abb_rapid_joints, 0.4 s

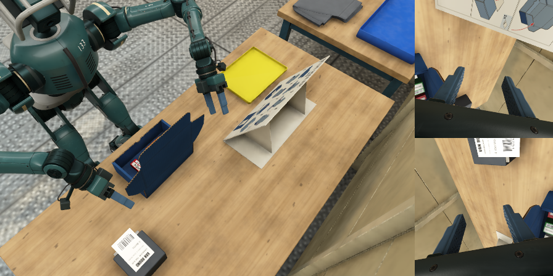R joints 117 48 -109 89 -86 49 -53, 630 -216 1006, 65 28 -71, -74 0 -67, 60. L joints 111 48 -99 89 89 -55 129, 628 210 1008, 64 -28 -71, 74 1 67, 60. Torso joints 265. Base. Camera 997 -319 1873, -32 41 -85, 76 65 3
T_ROB_R: MoveAbsJ [117.4,47.8,-109.0,89.1,-86.2,49.3,-52.7], vmax, fine, tool0;
T_ROB_R: g_MoveTo 59.5;
T_ROB_L: MoveAbsJ [111.0,48.3,-99.2,89.4,89.0,-54.5,128.7], vmax, fine, tool0;
T_ROB_L: g_MoveTo 59.6;
Set_torso [264.5];
Set_base [0.0,0.0,0.0];

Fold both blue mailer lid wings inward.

T_ROB_R: MoveAbsJ [116.3,47.2,-110.6,94.9,-92.5,46.9,-44.1], vmax, fine, tool0;
T_ROB_L: MoveAbsJ [109.2,48.3,-100.3,95.5,82.8,-52.5,136.9], vmax, fine, tool0;
Set_base [-0.1,0.0,0.0];
